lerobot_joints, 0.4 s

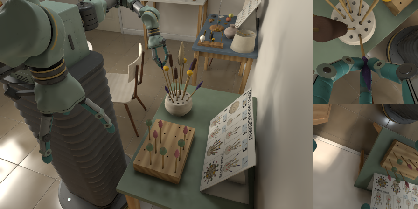R joints 118 53 -92 107 -115 130 99, 431 -281 498, 0 0 -100, 0 100 0, 142, tips 0 -82 147, 71 41 147, -71 41 147. L joints 91 105 -104 134 -116 67 -84, 308 414 268, 32 -22 -92, -12 -97 20, 8, tips 0 12 146, 10 -6 146, -10 -6 146. Torso joints 481. Base. Camera 761 -485 862, -36 66 -66, 89 45 -4
{"right_j1.pos": 117.8, "right_j2.pos": 52.8, "right_j3.pos": -92.5, "right_j4.pos": 106.9, "right_j5.pos": -115.1, "right_j6.pos": 130.5, "right_j7.pos": 99.3, "right_grip.pos": 100, "right_thumb_x.pos": 0.0, "right_thumb_y.pos": -81.8, "right_thumb_z.pos": 146.7, "right_index_x.pos": 70.7, "right_index_y.pos": 40.8, "right_index_z.pos": 146.7, "right_middle_x.pos": -70.7, "right_middle_y.pos": 40.8, "right_middle_z.pos": 146.7, "left_j1.pos": 90.8, "left_j2.pos": 104.5, "left_j3.pos": -104.2, "left_j4.pos": 133.7, "left_j5.pos": -115.8, "left_j6.pos": 67.1, "left_j7.pos": -84.0, "left_grip.pos": 5, "left_thumb_x.pos": 0.0, "left_thumb_y.pos": 11.6, "left_thumb_z.pos": 146.2, "left_index_x.pos": 10.4, "left_index_y.pos": -5.7, "left_index_z.pos": 146.1, "left_middle_x.pos": -10.3, "left_middle_y.pos": -6.0, "left_middle_z.pos": 145.8, "t1.pos": 480.5, "forward.pos": 0.0, "left.pos": 0.0, "turn_left.pos": 0.0}

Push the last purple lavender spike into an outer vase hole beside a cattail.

{"right_j1.pos": 117.8, "right_j2.pos": 52.7, "right_j3.pos": -92.5, "right_j4.pos": 106.9, "right_j5.pos": -115.1, "right_j6.pos": 130.4, "right_j7.pos": 99.3, "right_grip.pos": 100, "right_thumb_x.pos": 0.0, "right_thumb_y.pos": -81.8, "right_thumb_z.pos": 146.7, "right_index_x.pos": 70.7, "right_index_y.pos": 40.8, "right_index_z.pos": 146.8, "right_middle_x.pos": -70.7, "right_middle_y.pos": 40.8, "right_middle_z.pos": 146.8, "left_j1.pos": 88.2, "left_j2.pos": 99.7, "left_j3.pos": -110.4, "left_j4.pos": 132.4, "left_j5.pos": -121.0, "left_j6.pos": 58.7, "left_j7.pos": -75.8, "left_grip.pos": 0, "left_thumb_x.pos": 0.0, "left_thumb_y.pos": 1.0, "left_thumb_z.pos": 141.2, "left_index_x.pos": -2.6, "left_index_y.pos": 4.2, "left_index_z.pos": 137.1, "left_middle_x.pos": 2.9, "left_middle_y.pos": 1.7, "left_middle_z.pos": 138.2, "t1.pos": 480.5, "forward.pos": 0.0, "left.pos": 0.0, "turn_left.pos": 0.0}
